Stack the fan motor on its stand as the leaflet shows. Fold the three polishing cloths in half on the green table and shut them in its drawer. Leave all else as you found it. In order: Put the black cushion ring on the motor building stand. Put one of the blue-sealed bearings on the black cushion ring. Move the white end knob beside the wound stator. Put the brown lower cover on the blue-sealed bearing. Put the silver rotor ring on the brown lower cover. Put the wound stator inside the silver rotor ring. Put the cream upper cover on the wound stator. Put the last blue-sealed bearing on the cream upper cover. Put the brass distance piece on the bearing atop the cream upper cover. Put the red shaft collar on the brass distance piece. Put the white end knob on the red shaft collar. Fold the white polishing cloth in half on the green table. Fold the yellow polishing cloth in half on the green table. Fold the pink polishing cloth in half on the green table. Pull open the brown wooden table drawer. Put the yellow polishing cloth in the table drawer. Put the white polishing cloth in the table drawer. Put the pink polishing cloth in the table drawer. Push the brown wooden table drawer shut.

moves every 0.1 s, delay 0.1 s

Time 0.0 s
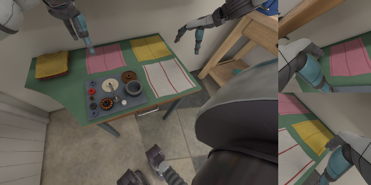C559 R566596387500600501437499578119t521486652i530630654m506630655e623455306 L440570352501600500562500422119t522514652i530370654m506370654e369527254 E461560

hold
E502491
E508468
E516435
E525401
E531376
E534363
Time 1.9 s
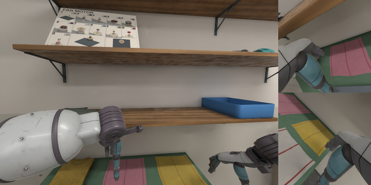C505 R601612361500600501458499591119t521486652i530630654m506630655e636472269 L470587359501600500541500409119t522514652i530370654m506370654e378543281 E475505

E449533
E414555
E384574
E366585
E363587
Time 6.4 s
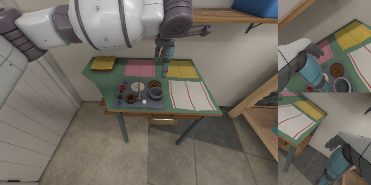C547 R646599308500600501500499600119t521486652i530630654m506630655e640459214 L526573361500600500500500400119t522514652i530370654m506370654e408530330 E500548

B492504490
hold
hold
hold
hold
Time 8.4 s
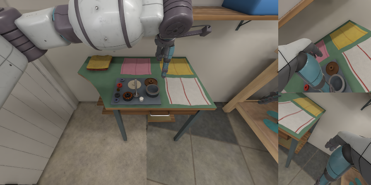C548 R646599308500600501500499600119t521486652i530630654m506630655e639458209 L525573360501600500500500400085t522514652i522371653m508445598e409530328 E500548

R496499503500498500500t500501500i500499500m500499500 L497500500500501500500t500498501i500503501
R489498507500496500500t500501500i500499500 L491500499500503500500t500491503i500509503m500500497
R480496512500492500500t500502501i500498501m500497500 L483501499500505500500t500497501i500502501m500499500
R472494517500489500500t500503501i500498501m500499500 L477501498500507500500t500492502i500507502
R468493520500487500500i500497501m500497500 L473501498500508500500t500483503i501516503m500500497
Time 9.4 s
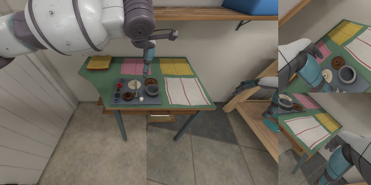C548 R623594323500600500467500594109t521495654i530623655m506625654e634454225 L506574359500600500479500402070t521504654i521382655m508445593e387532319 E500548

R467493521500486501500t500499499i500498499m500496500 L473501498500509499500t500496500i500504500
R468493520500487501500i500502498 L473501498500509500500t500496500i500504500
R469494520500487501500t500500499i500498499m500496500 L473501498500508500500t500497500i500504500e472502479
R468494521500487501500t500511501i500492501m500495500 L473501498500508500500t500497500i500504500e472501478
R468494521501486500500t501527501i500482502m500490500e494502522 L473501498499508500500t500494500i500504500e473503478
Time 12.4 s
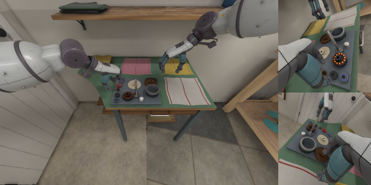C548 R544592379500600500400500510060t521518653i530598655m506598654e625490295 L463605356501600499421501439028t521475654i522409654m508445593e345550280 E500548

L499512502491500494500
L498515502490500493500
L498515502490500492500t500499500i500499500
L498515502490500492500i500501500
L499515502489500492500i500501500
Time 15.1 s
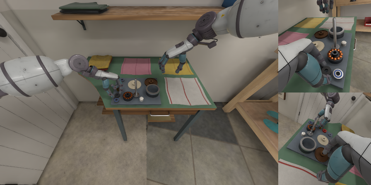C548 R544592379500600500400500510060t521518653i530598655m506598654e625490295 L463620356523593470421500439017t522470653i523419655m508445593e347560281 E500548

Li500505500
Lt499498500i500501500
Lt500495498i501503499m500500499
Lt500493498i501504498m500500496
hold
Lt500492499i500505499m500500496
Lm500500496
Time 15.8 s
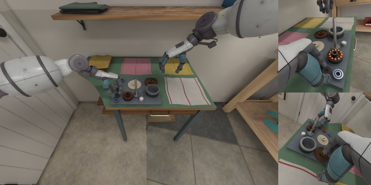C548 R544592379500600500400500510060t521518653i530598655m506598654e625490295 L463620356523593470421500439012t522467653i524423654m508445590e347560280 E500548

Lm500500496
Lm500500496
L500503500t499498499i500499500m500500499
L500502500t499503500i499494501m500500503
L500501500t499507501i499489502m500500506
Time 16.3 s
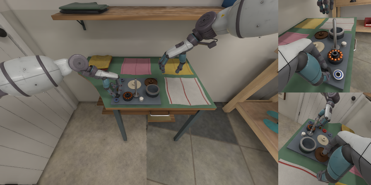C548 R544592379500600500400500510060t521518653i530598655m506598654e625490295 L463619357523593470421500439005t523461652i524427653m508445584e347560281 E500548

Lt499508501i498487501m500500506
Lt499507501m500501504
Lt499505501i499497500m500500502
Lt500502500m500500502
L500498499502500501500i500499500
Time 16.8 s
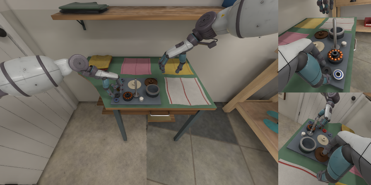C548 R544592378500600500400500510060t521518653i530598655m506598654e625490295 L463619356523593470421500439020t521470653i522414654m509446592e347560280 E500548

L500496499504500502500
L501493499506500504500t500501500i500499500
L501490498508500507500
L502487498510500508500t500502500i500498500
L502487497510500508500
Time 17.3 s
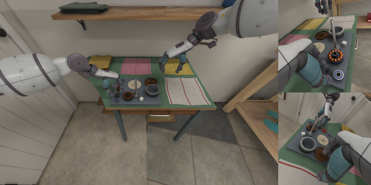C548 R544592378500600500400500510060t521518653i530598655m506598654e625490295 L463617356517596478421500439022t521471653i523413655m509446593e346557280 E500548

L502488497510500508500t500502500i499498500
L502489497511500508500
L502489498510500507500i499498500
L501492498507500505500t500501500
L501495499504500503500i500499500e500493501
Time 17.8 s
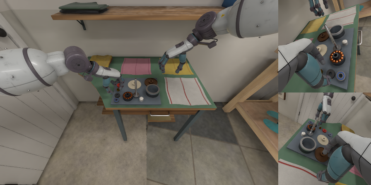C548 R544592379500600500400500510060t521518653i530598655m506598654e625490295 L464611356503600497421501439025t521473653i522411655m509446593e345553280 E500548

L500498500
hold
hold
hold
Lt500502500i499498500
Lt500510502i499488502
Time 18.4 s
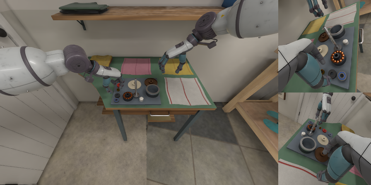C548 R544592379500600500400500510060t521518653i530598655m506598654e625490295 L464610356500600500421501439026t521474653i522410655m509446593e345551280 E500548

Lt500523502i499475501
Lt500532499i500471499
Lt501528497i501475496
Lt501517497
hold
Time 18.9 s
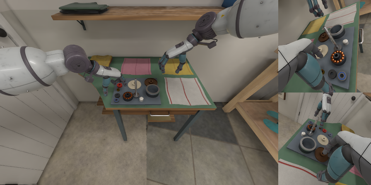C548 R544592379500600500400500510060t521518653i530598655m506598654e625490295 L464610356501600500421501439080t521510653i522374654m509446593e345551280 E500548

hold
Li500499500
hold
L500501500t500498500i500510502
L500504500t500495501i500512502
L500507500t500492501i500511501
L500508500t500491501i500508500
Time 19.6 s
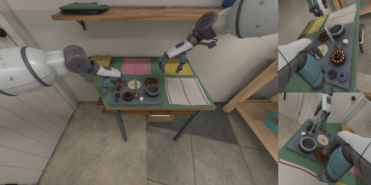C548 R544592379500600500400500510060t521518653i530598655m506598654e625490295 L464610356500600500421501439078t522511653i522380655m509446593e345552280 E500548

L500508500t499490500i499509500
L500508500t499490500i499509500
L500507500t500490500i500510497
L500504500t500490500i501510491
Lt500490495i502510486
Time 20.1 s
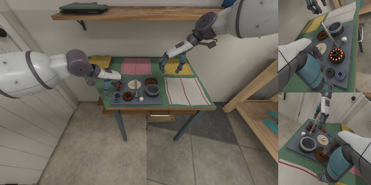C548 R544592379500600500400500510060t521518653i530598655m506598654e625490295 L464614356501600500421501439054t521495653i521395654m509446593e345554280 E500548

Lt501489488i503509484
Lt502490484i501503492
Lt502495489i501503495
Lt501495491
Lt500499499i500501500
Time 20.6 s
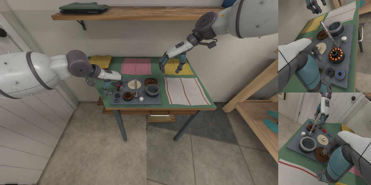C548 R544592379500600500400500510060t521518653i530598655m506598654e625490295 L464615356501600500421501439031t524478638i524408636m509446593e345554280 E500548

Lt500497499i500502499m500500497
Lt500499498i500501500m499500500
Lt500501500m500500501
Lt500499500i500503500m500500499
Lt500499499i500499500m500500501
Li500501500m501500500
Li500498500m500500501
hold
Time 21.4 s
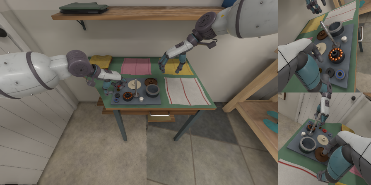C548 R544592379500600500400500510060t521518653i530598655m506598654e625490295 L464615356501600500421501439026t524475634i525411635m509446593e345554280 E500548

L500505501499500500500
L499510501498500499500
L499513501497500498500
L500513502496500497500
L500513502496500497500
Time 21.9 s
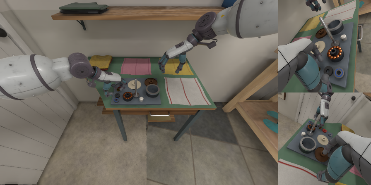C548 R544592379500600500400500510060t521518653i530598655m506598654e625490295 L463619356502600497421500439027t524475633i525409635m508446593e346555280 E500548

L500513502497500498500
L500511500
L500507500
L500504500
L500504500
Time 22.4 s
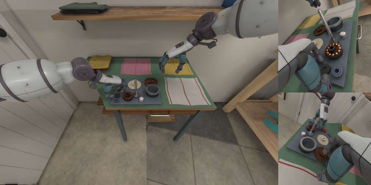C548 R544592379500600500400500510060t521518653i530598655m506598654e625490295 L464624356505600493421500439027t524475633i525409635m508446593e346558280 E500548

hold
hold
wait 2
L500501500
hold
hold
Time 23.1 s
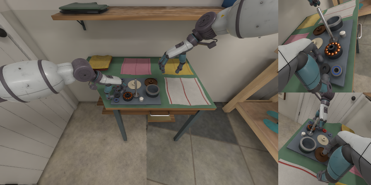C548 R544592379500600500400500510060t521518653i530598655m506598654e625490295 L464625356505600493421500439027t524475633i525409635m508446593e346559280 E500548

hold
Lt500496500i500503500
Lt500495500i500505500
hold
Lt500497499i500505500
Lt500498500i500505501
Lt500498500i500505500
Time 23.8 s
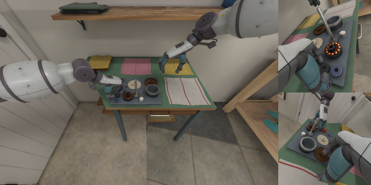C548 R544592379500600500400500510060t521518653i530598655m506598654e625490295 L464625356505600493421500439019t524470633i525415635m508446593e346559280 E500548

Lt500498500i500505500
Li500502500
Lt500500499i500502499m500500499
Lt501498499i501503498m500500496
hold
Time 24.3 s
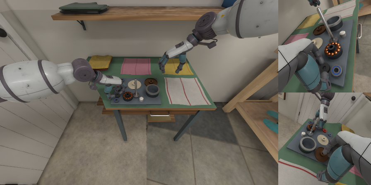C548 R544592379500600500400500510060t521518653i530598655m506598654e625490295 L464625356505600493421500439015t524468633i526419635m508446592e346559280 E500548

Lt500497499i500504499m500500496
Li500504499m500500496
Lm500500496
Lm500500496
L500499500
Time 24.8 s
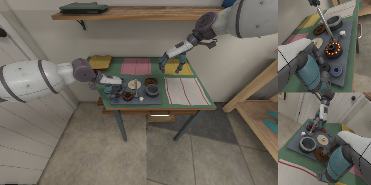C548 R544592379500600500400500510060t521518653i530598655m506598654e625490295 L464625356505600493421500439014t524466633i526419635m508445585e346559280 E500548

L500496500m500500497
L500493500e499494501
L500492501
L500492501
L500493500
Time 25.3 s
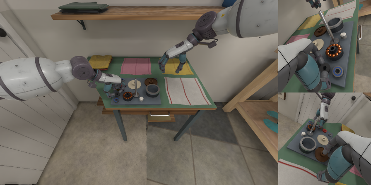C548 R544591378500600500400500510060t521518653i530598655m506598654e625490295 L463622356505600494421500439013t524466633i526420635m508445582e346556280 E500548

L500492500
L500492500
L500492500
L500492500
L500494500
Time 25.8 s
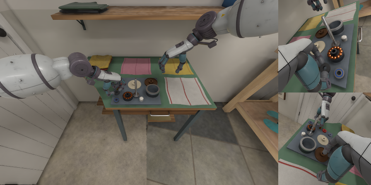C548 R544591378500600500400500510060t521518653i530598655m506598654e625490294 L463618356505600493421500439013t524466633i526420635m508445582e346555280 E500548

hold
hold
hold
L502493500
L503485500
L504476499
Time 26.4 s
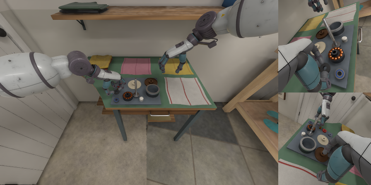C548 R544591378500600500400500510060t521518653i530598655m506598654e625490294 L463617356505600493421500439013t524466633i526420635m508445582e346554280 E500548

L505470499e501487504
L506466500e503485506
L506467500e503486506
L505467500
L505468500
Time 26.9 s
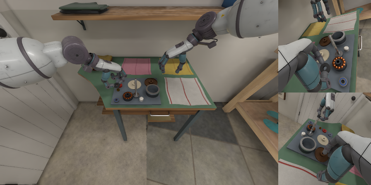C548 R544592379500600500400500510060t521518653i530598655m506598654e625490295 L466601356505600494421500439013t524466633i526420635m508445582e347549282 E500548

L507469500
L510472500499500500500
L518481500498500502500
L525490501496500504500e520489526
L531497501495500505500e526490531
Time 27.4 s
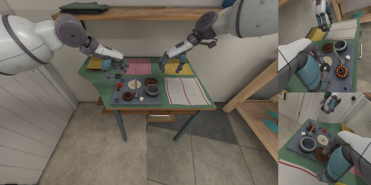C548 R544591379500600500400500510060t521518653i530598655m506598654e625490295 L472586356504600492421499439013t524466633i526420635m508445581e350544288 E500548

L534500501495500505500e529493532
L534504500496501504500e530496530
L531506501497500503500e528498526
L525507500e520500518
L517508500
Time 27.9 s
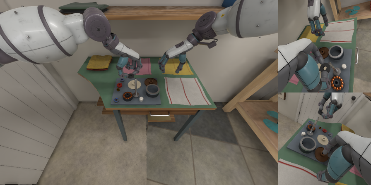C548 R544592379500600500400500510060t521518653i530598655m506598654e625490295 L488586356496599484421487440013t524466633i526420635m508445581e365540303 E500548

L508504500
L502501499
L500500499
hold
hold
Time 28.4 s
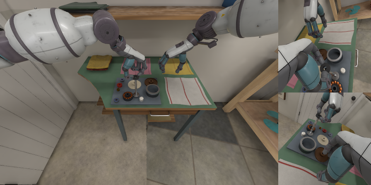C548 R544591378500600500400500510060t521518653i530598655m506598654e625490295 L493588356496599484421487440013t524466633i526420635m508445581e368541306 E500548

L500503501
L500505500501500500500
L500507500
L500507500501500500500
L500507500
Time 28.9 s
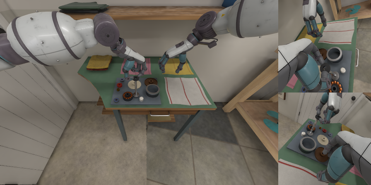C548 R544591378500600500400500510060t521518653i530598655m506598654e625490294 L493590356496599485421487440013t524466633i526420635m508445581e368542306 E500548

L500507500501500500500
L500507500
L500506500501500500500
L500504500
hold
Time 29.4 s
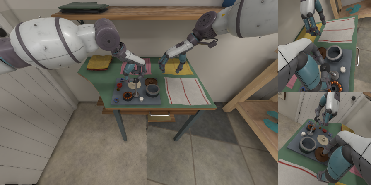C548 R544591378500600500400500510060t521518653i530598655m506598654e625490294 L493594356496599486421488439013t524466633i526420635m508445581e368544306 E500548

hold
hold
L499503500
L499507500
L500511500
L500514500
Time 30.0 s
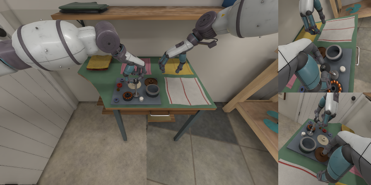C548 R544591378500600500400500510060t521518653i530598655m506598654e625490295 L493596356496599486421488439013t524466633i526420635m508445581e367545305 E500548

L500516500e498506498
L500516500e498506498
L500515500501500499500e499506498
L500516500e498506498
L500516500e500508499
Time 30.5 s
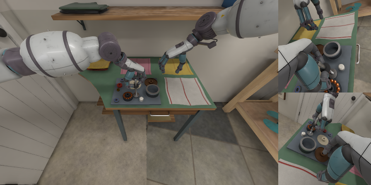C548 R544592379500600500400500510060t521518653i530598655m506598654e625490295 L493605356496599487421489439013t524466633i526420635m508445581e367548305 E500548

L500516500e500508499
L500513500
L499508500
L500504500
hold
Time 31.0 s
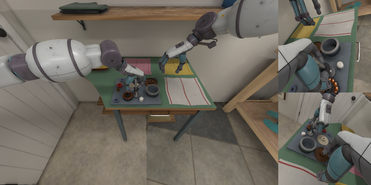C548 R544592379500600500400500510060t521518653i530598655m506598654e625490295 L493611356497599487421489439013t524466633i526420635m508445581e367552304 E500548

hold
hold
L500505500
L500509500
L500508500
hold
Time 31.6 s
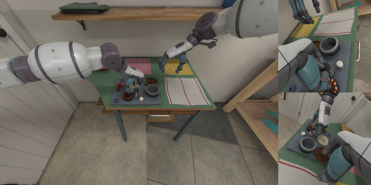C548 R544592379500600500400500510060t521518653i530598655m506598654e625490295 L493614356497599487421489439013t524466633i526420635m508445581e367553304 E500548

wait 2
Lt500499499i500502499
Lt499500500i500501500
Lt500501500i500499500
Lt500501500
Lt501502500i500498500
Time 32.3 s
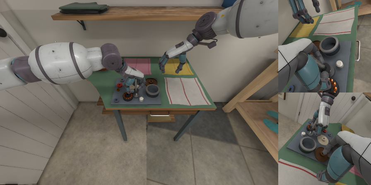C548 R544592379500600500400500510060t521518653i530598655m506598654e625490295 L493614356497599487421490439014t524467633i526419635m508445581e367553304 E500548

Lt500502500
Lt500505500i499494500m500500504
Lt500506500i499492500m500500507
Lt500504500m500500508
Lm500500506
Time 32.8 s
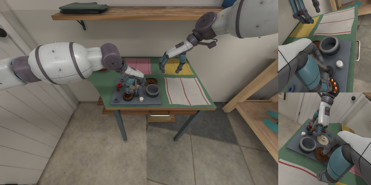C548 R544592379500600500400500510060t521518653i530598655m506598654e625490295 L493614356497599487421490439023t524472633i525413635m508446585e367553304 E500548

Lm500500504
hold
hold
Lm500500501
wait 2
L500492500
L500482500
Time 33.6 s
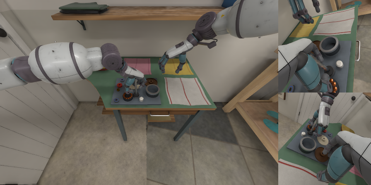C548 R544592379500600500400500510060t521518653i530598655m506598654e625490295 L493614356497599487421490439026t524474633i525410635m508446593e367553304 E500548

L500472500
L500466500e500482502
L500462500e500480502
L500461500e500479502
L500462499
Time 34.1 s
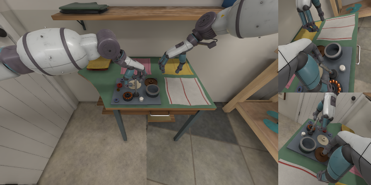C548 R544592379500600500400500510060t521518653i530598655m506598654e625490295 L493599356497599487421490439026t524474633i525410635m508446593e367546305 E500548

L498465499
L489474496501496499500
L479486493502491498500
L470496489503487497500
L466501488504485497500e468501467
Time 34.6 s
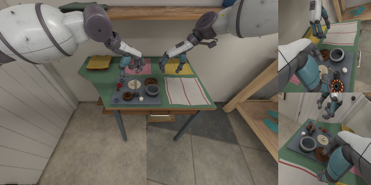C548 R544592378500600500400500510060t521518653i530598655m506598654e624490294 L488583354499599489425492434026t524474633i525410635m508446593e362539301 E500548

L467506488504485497500e470501466
L470511488504485497500e473504467
L476521490502487499500e479508474
L481529493501488500500
L484533494500489500500
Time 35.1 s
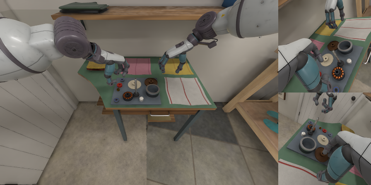C548 R544591378500600500400500510060t521518653i530598655m506598654e625490295 L472588349506600496445500416026t524474633i525410635m508446593e348542285 E500548

L485535494500489500500
L486535494500489501500
L487536495500490501500e495513491
L492537497500494500500e498512494
L497536499500498500500
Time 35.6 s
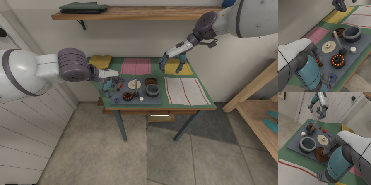C548 R544591379500600500400500510060t521518653i530598655m506598654e625490295 L464606346506600497463500407026t524474633i525410635m508446593e344550278 E500548

L499530500
L500522500
L500511500
hold
hold
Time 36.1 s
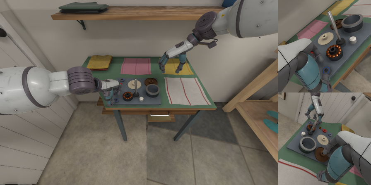C548 R544592378500600500400500510060t521518653i530598655m506598654e625490295 L464620345506600497465500406026t524474633i525410635m508446593e344555277 E500548

L500500500
hold
L500501500
L500502500
L500504500
L501506499
L501507499
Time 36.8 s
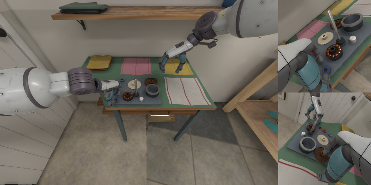C548 R544592379500600500400500510060t521518653i530598655m506598654e625490295 L463621346506600497465500406026t524474633i525410635m508446593e344556277 E500548

L500507499
L500506500
L500505500
L500503500
hold
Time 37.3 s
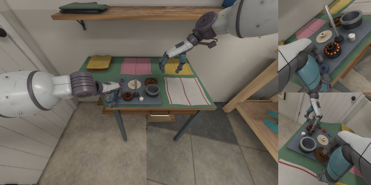C548 R544592379500600500400500510060t521518653i530598655m506598654e625490295 L464624345506600497465500406026t524474633i525410635m508446593e344558277 E500548

hold
Lt500498500i500502500
Lt500495500i501505500
Li501505500
Lt500496500i501505500
Li500505500
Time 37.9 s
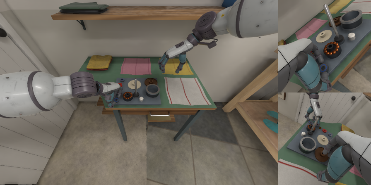C548 R544592379500600500400500510060t521518653i530598655m506598654e625490295 L464625345506600497465500406019t524470633i526415635m508446593e344558277 E500548

Lt500498500i500505500
Lt500498500i501505500
Lt500497500i500501500
Lt500500499i500501499
Lt500498498i500503498m500500496
